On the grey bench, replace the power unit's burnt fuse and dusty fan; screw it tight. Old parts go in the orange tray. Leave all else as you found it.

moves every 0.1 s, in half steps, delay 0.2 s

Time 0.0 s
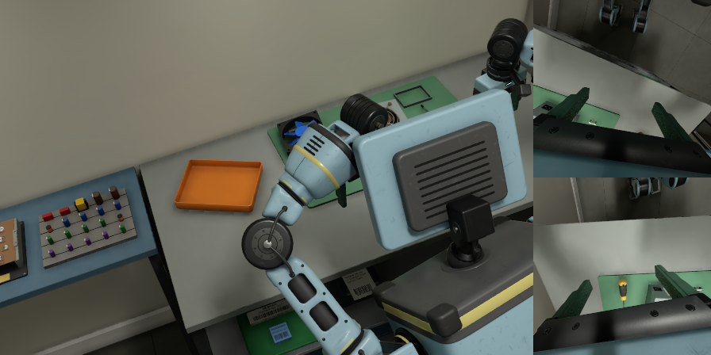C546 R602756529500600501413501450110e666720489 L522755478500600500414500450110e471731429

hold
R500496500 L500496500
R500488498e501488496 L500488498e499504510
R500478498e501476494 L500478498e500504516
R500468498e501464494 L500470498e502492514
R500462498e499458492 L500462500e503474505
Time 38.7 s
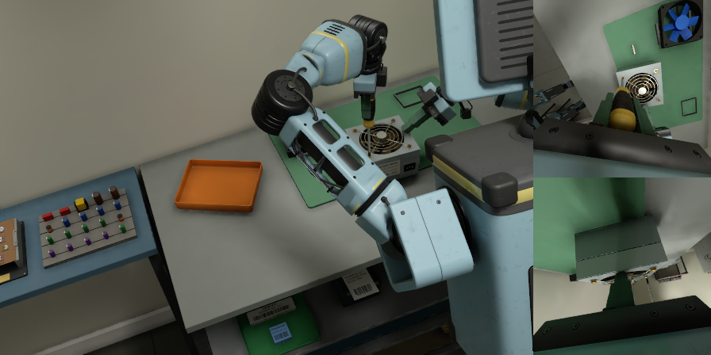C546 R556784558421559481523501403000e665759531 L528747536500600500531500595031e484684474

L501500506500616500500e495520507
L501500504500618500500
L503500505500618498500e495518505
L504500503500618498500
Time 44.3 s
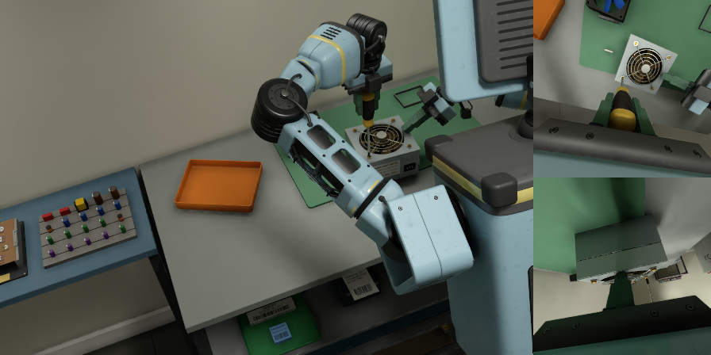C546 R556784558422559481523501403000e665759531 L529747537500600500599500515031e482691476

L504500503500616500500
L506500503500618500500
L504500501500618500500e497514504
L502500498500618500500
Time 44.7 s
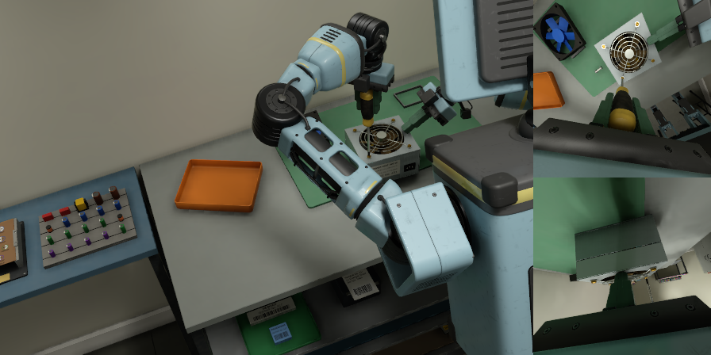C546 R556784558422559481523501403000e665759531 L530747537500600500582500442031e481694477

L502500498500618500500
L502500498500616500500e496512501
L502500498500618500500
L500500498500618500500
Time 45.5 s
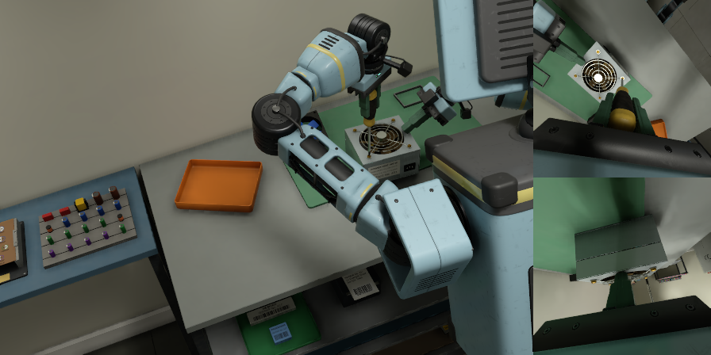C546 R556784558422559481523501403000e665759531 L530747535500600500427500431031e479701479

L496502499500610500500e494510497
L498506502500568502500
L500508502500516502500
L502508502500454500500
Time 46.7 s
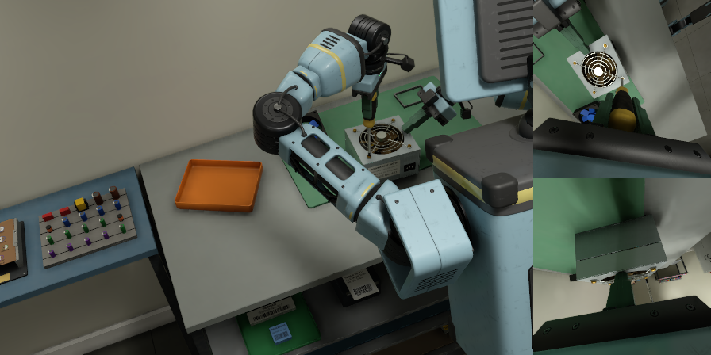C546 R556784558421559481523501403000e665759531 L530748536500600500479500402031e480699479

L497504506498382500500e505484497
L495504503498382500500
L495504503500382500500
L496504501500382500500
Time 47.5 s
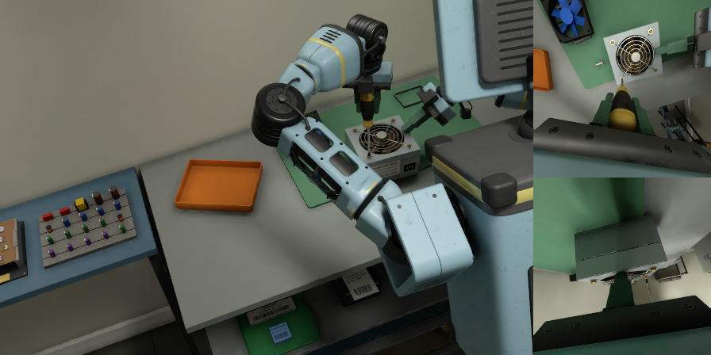C546 R556784558422559481523501403000e665760531 L529748537500600500599500488031e481694477

L496504497498382500500e505478493
L498504498498382500500
L501504496498382500500
L501504496498384500500
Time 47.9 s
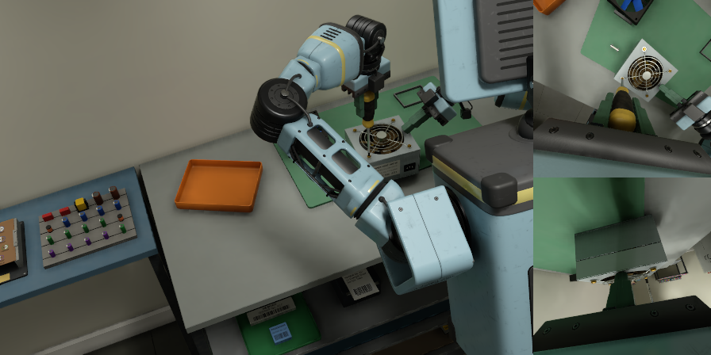C546 R556784558422559481523501403000e665759531 L528748536500600500572500569031e481690475

L501504496498390500500e509478493
L500504498498430500500
hold
hold
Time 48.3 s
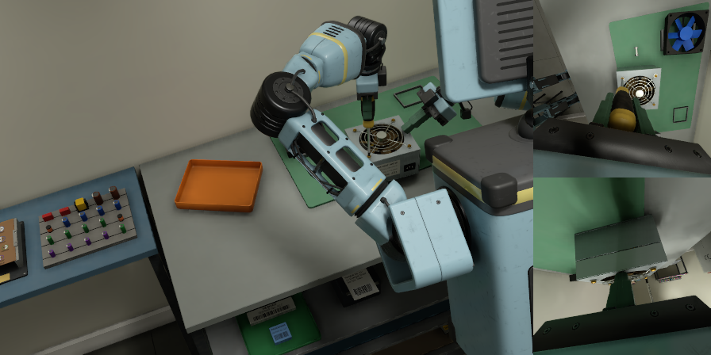C546 R556784558421559481523500403000e665760531 L528748535500600501496499600031e483684474

hold
L500500502
L500494502498508500500
L500494502500550500500
L497496504500594500500
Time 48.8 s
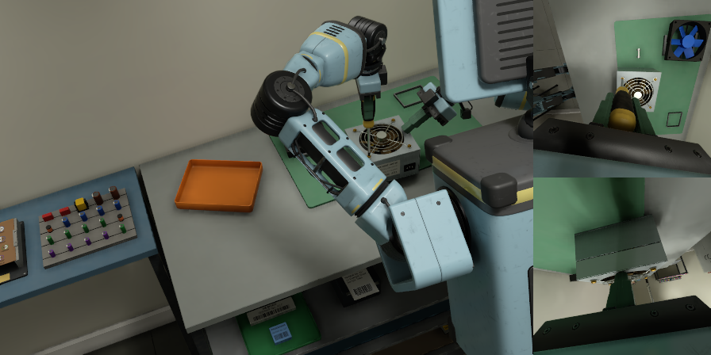C546 R556784558421559481523501403000e665760531 L528748536500600500495500600031e483684474

L497500506500614500500e493520507
L499500506500616500500
L501500506502616500500
L501500506500618500500
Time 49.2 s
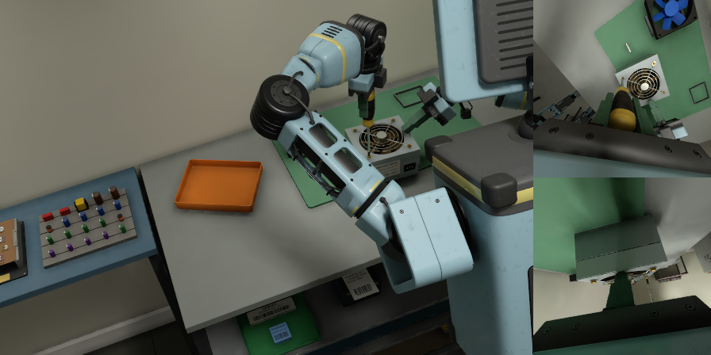C546 R556784558422559481523501403000e665759531 L528747536500600500551500586031e482687475

L501500504500618500500e499516508
L503500505500618500500
L504500503502618500500
L504500503502616500500e497516506
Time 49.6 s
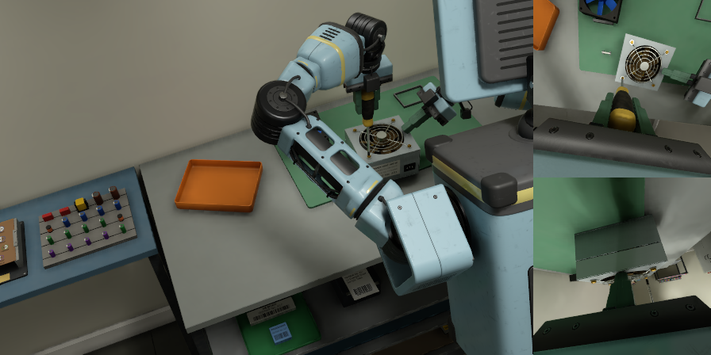C546 R556784558421559481523501403000e665760531 L529747537500600500600500505031e481693477

L504502501500618500500
L504500501500618500500
L504500501500618500500e499510504
L502500498500618500500
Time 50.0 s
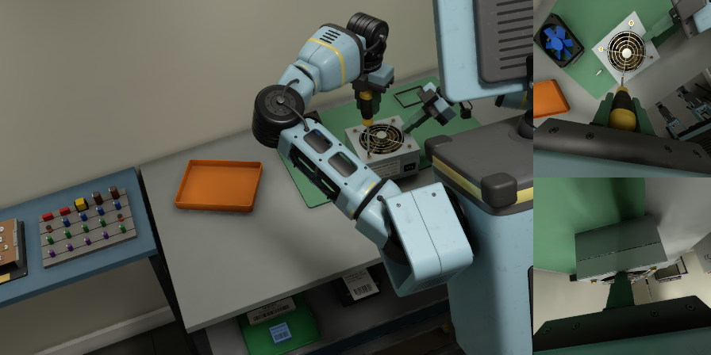C546 R556784558422559481523501403000e665759531 L529747537500600500575500434031e481696478

L502500498500618500500
L500502498500616500500
L500500498500618500500e498510502
L500500498500618500500
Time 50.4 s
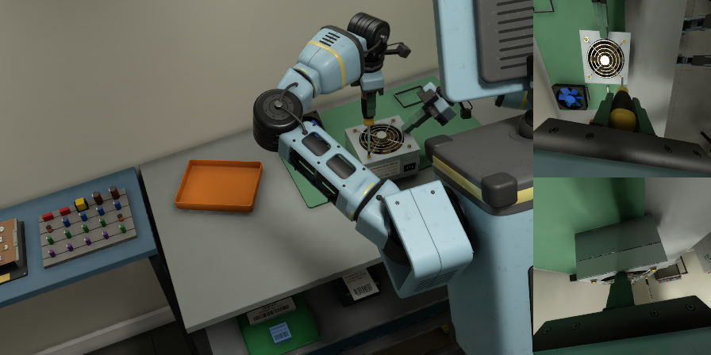C546 R556784558422559481523501403000e665759531 L530747536500600500496500400031e480699479

L499500496500618500500
L497502495500618502500
L496500499502618500500e496510499
L496500499500610500500
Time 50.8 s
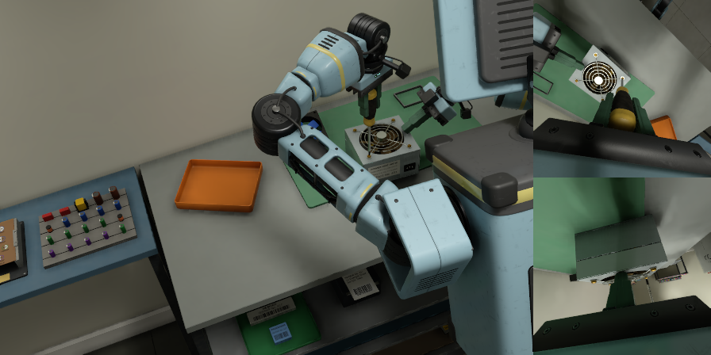C546 R556784558422559481523501403000e665759531 L530747535500600500420500440031e479702479

L498506500500568500500
L500510502500516500500
L501508504500454500500
L503506505498406500500e502488498
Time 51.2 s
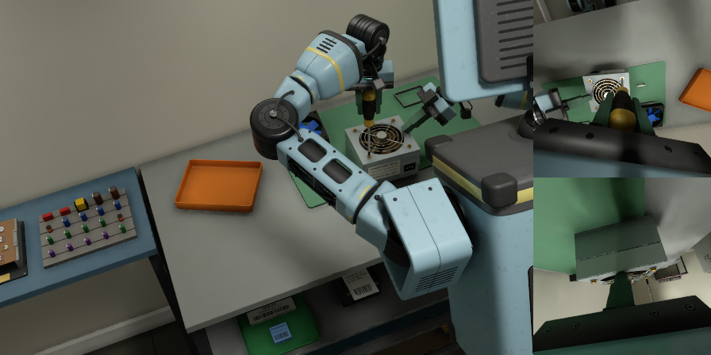C546 R556784558422559481523501403000e665759531 L530747535500600500400500509031e478705479

L503504505498386500500
L501504504500382500500
L501504504500382500500
L499504506500382500500e502488498
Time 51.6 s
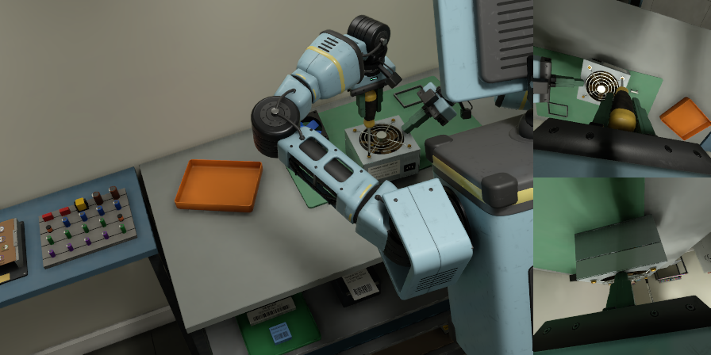C546 R556784558422559481523501403000e665759531 L530748535500600500417500445031e479702479

L497504506498382500500
L497504506498382500500e501482496
L497504506500382500500
L497504506500382500500
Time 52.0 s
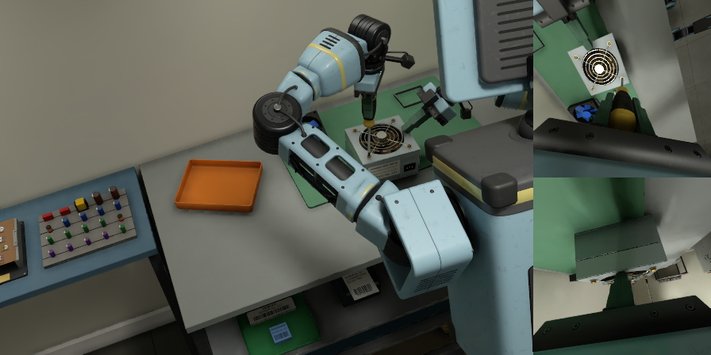C546 R556784558421559481523501403000e665759531 L530748536500600500490500401031e480699479

L495504503498382500500
L495504503498382500500e503482494
L494504501500382500500
L496504501500382500500
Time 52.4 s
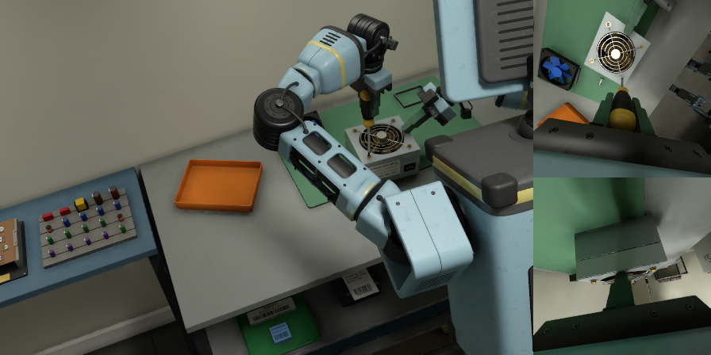C546 R556784558422559481523501403000e665759531 L530748537500600500562500422031e480697478

L496504501498382500500
L496504499498384500500e505480495
L496504497498382500500
L496504497498382500500
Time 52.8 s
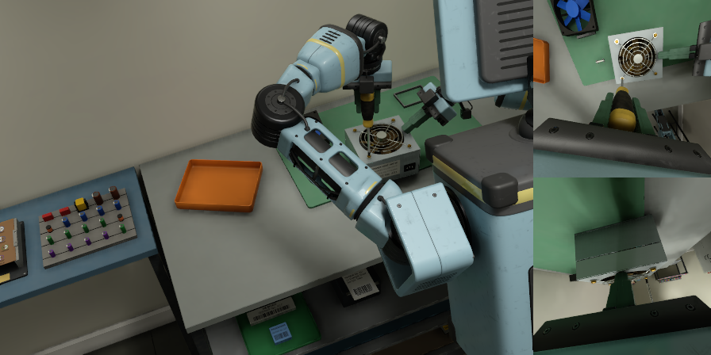C546 R556784558422559481523501403000e665759531 L529748537500600500600500510031e481692476

L498504498498384500500
L498504498498384500500e509474493
L501504496498382500500
L501504496498390500500
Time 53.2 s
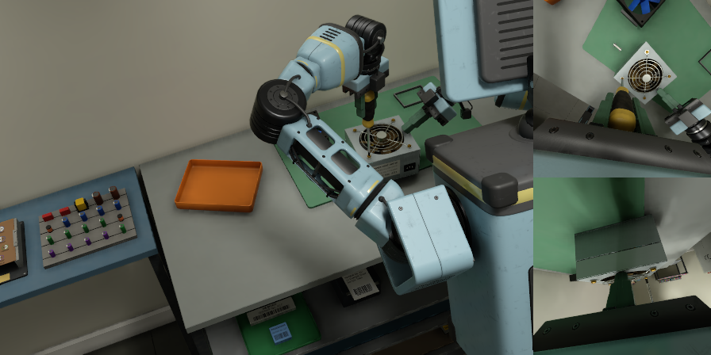C546 R556784558422559481523501403000e665759531 L528748536500600501564499577031e481690475

L500504498498432500500
L500504500498476500500
hold
hold
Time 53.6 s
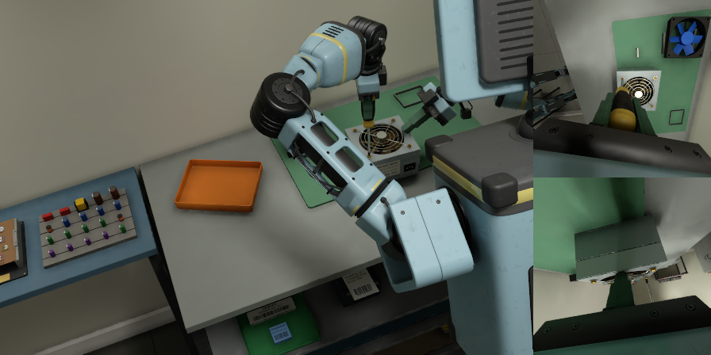C546 R556784558421559481523501403000e665759531 L528748535500600501495499600031e483685474

L500498502
L500494502498510500500
L498494502498550500500
L497498504500594500500
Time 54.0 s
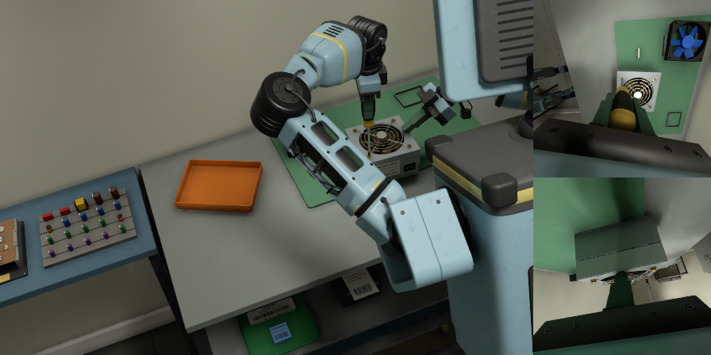C546 R556784558421559481523501403000e665759531 L528747535500600500497500600031e483685474

L499500506502614500500e493518505
L499500506502618500500
L501498506500618500500
L501500506500618500500
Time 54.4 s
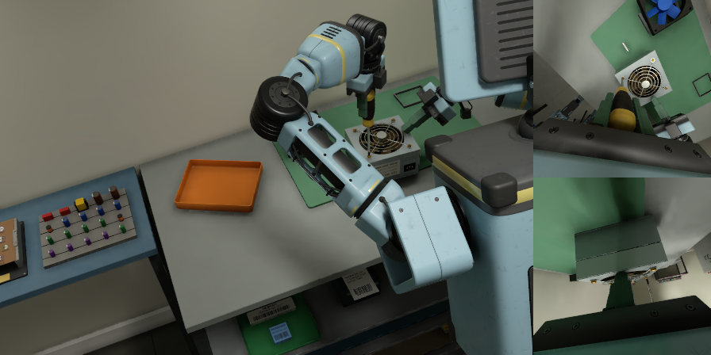C546 R556784558422559481523501403000e665759531 L528747536500600500568500573031e481689475

L503500505500616500500e499516508
L503500505500618500500
L504500503502618500500
L504502503502618500500e497514504
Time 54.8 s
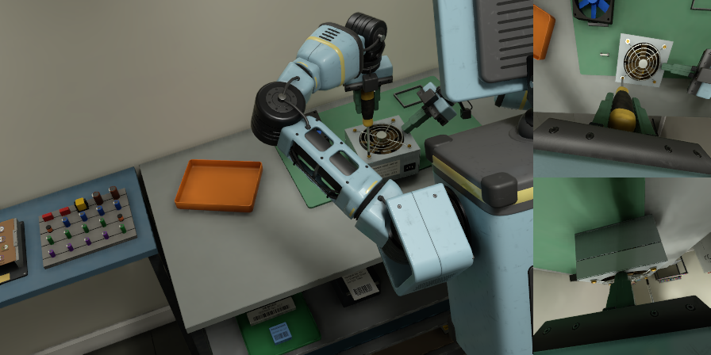C546 R556784558422559481523501403000e665759531 L529747537500600500600500494031e481693477

L504502501500618500500
L504500501500618500500
L502498500500618500500
L502500498500616500500e499510504
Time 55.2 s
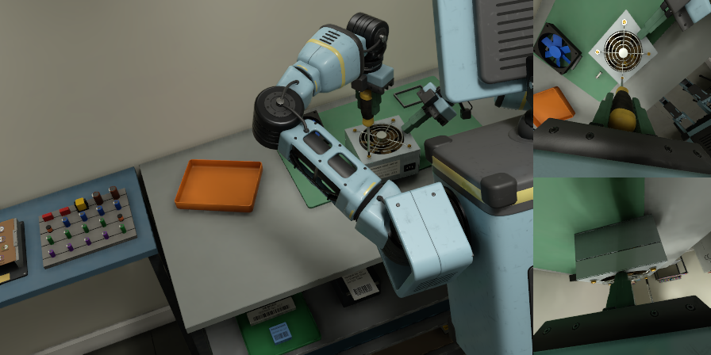C546 R556784558421559481523501403000e665760531 L530747537500600500558500418031e480697478

L502500498500616500500
L500502498500616500500
L500502498500620500500e498510502
L500500498500618500500
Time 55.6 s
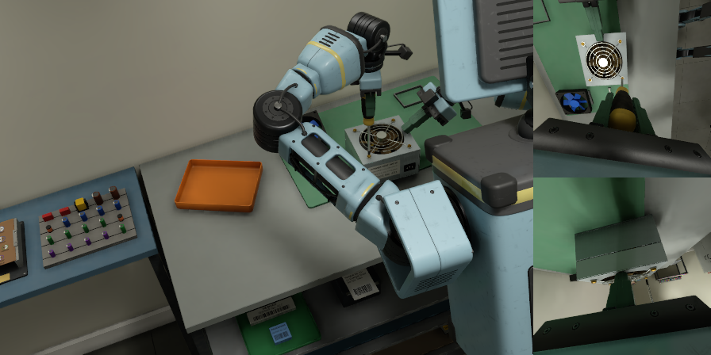C546 R556784558422559481523501403000e665759531 L530747536500600500474500403031e480700479

L499500496502618500500
L497502495500618500500
L496500499500618502500e496512499
L496500501500610502500
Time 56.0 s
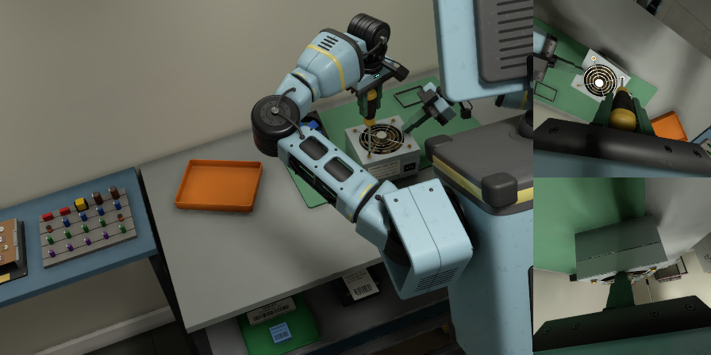C546 R556784558422559481523501403000e665759531 L530747535500600500414500449031e479702479

L498506500500568500500
L500510500500516500500
L502506502500456500500
L501506504498406500500e504488501
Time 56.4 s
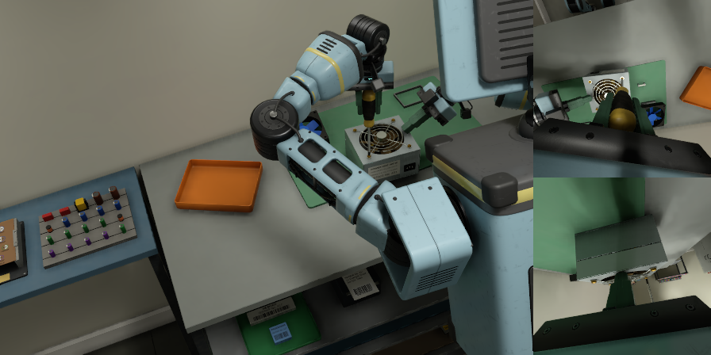C546 R556784558422559481523501403000e665759531 L530747535500600500400500508031e478705479

L501504504498384500500
L501504504500380500500
L501504506500382500500e502488498
L499504506498382500500
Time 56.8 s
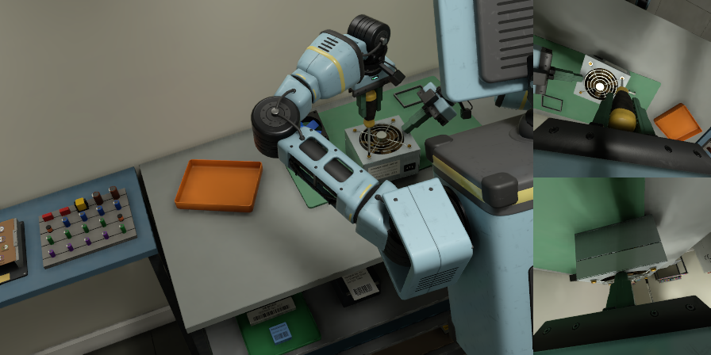C546 R556784558422559481523501403000e665759531 L530748535500600500417500445031e479703479

L499504506500382500500
L497504506500382500500e503482496
L497504506500382500500
L495504505500382500500
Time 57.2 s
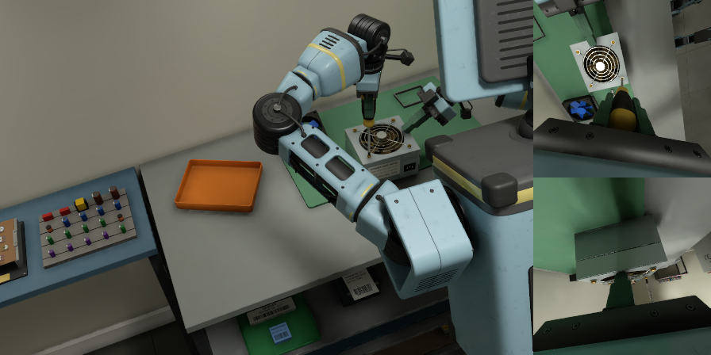C546 R556784558421559481523501403000e665759531 L530748536500600500490500401031e480701479

L495504503498384500500
L495504503498382500500e505484497
L496504501498380500500
L496504501498382502500
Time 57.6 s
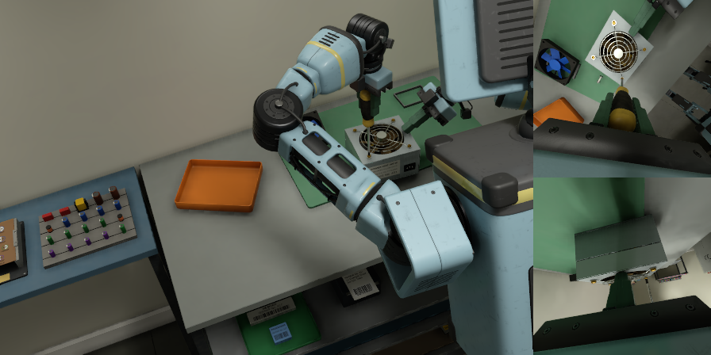C546 R556784558421559481523501403000e665759531 L530748537500600500570500429031e480698478

L496504499498382502500
L494504499498382500500e503478492
L494504497498384500500
L496504497498382500500
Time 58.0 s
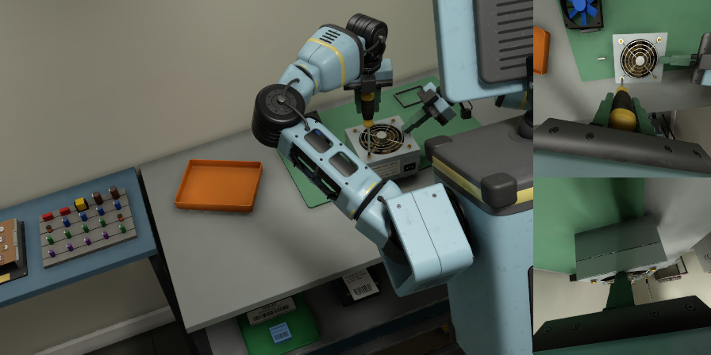C546 R556784558421559481523501403000e665760531 L529748537500600500599500510031e481694477

L498504498498382500500
L501504496498382502500
L501504496498384500500e509474493
L500504498498392500500
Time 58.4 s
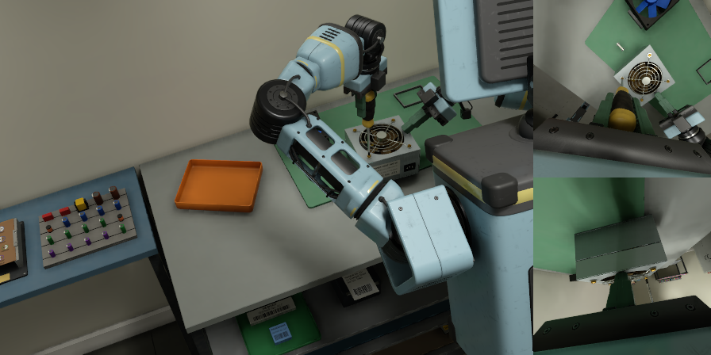C546 R556784558422559481523501403000e665759531 L528748536500600501555499584031e481690475

L500504498498432500500
L500504500498474500500
hold
hold
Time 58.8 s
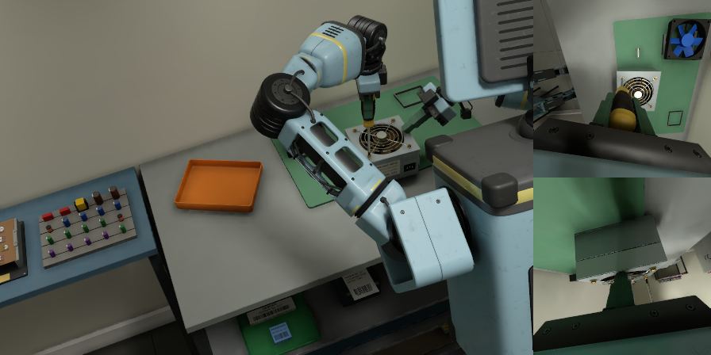C546 R556784558421559481523501403000e665759531 L528748535500600501495499600031e483686474

L500500500
L500494502498510500500
L500494502498550500500
L499496504500594500500
L497500506502614500500
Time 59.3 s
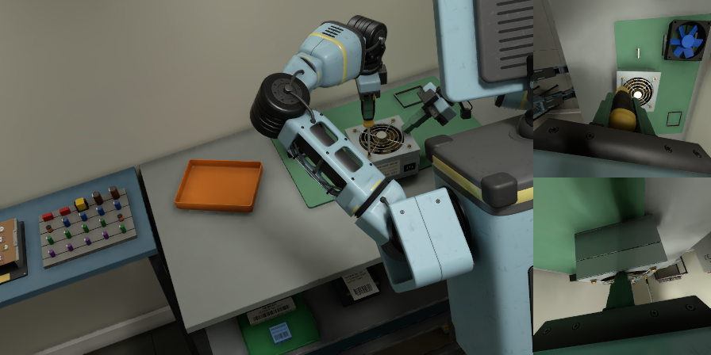C546 R556784558421559481523501403000e665759531 L528747536500600500497500600031e483686474

L497500506500618500500e493520505
L501500506500616500500
L503500507502618500500
L503502505502618500500e497516506
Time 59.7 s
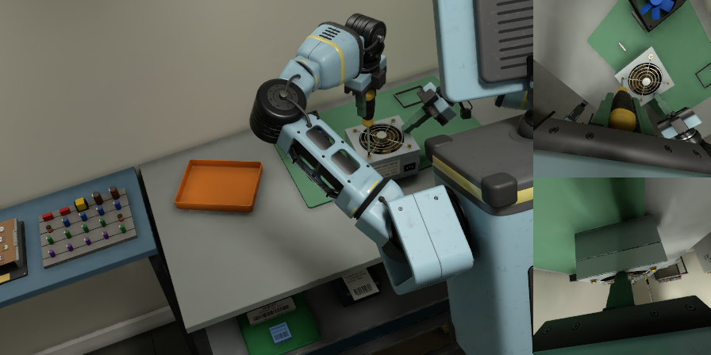C546 R556784558422559481523501403000e665759531 L528747536500600500568500573031e481690475

L501500504500618500500
L504500503500616500500
L504500503500616500500
L504500501502618500500e499514506
